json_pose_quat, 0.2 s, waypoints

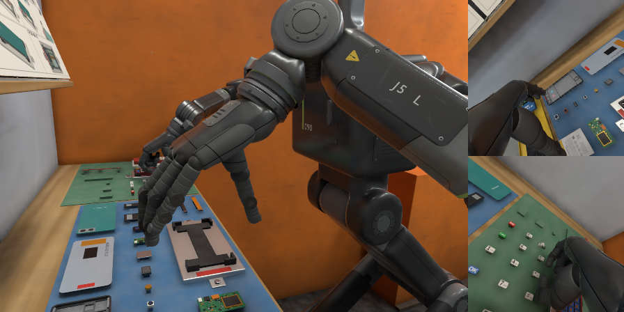R 447 -344 29, 5 1 -100, 100 -2 5, 8, tips 18 30 107, 18 62 108, 6 44 74, -10 40 66, -21 39 60. L 432 319 166, 0 0 -100, -100 0 0, 96, tips 15 12 123, 21 -106 124, 4 -106 125, -13 -107 122, -28 -104 102. Base. Camera 503 635 316, -30 -93 -23, -95 30 3
{"right": {"position": [0.447, -0.344, 0.029], "rotation": [0.012, 0.713, 0.700, 0.021], "gripper": 0.008, "thumb": [0.018, 0.030, 0.107], "index": [0.018, 0.062, 0.108], "middle": [0.006, 0.044, 0.074], "ring": [-0.010, 0.040, 0.066], "little": [-0.021, 0.039, 0.060]}, "left": {"position": [0.432, 0.319, 0.166], "rotation": [0.002, 0.707, -0.707, -0.001], "gripper": 0.096, "thumb": [0.015, 0.012, 0.123], "index": [0.021, -0.106, 0.124], "middle": [0.004, -0.106, 0.125], "ring": [-0.013, -0.107, 0.122], "little": [-0.028, -0.104, 0.102]}, "base": [0.000, 0.000, 0.000]}

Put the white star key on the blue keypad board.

{"right": {"position": [0.447, -0.340, 0.025], "rotation": [0.019, 0.716, 0.698, 0.018], "gripper": 0.005, "thumb": [0.018, 0.031, 0.107], "middle": [0.006, 0.044, 0.075], "ring": [-0.011, 0.041, 0.065], "little": [-0.021, 0.039, 0.059]}, "left": {"position": [0.431, 0.318, 0.166]}}
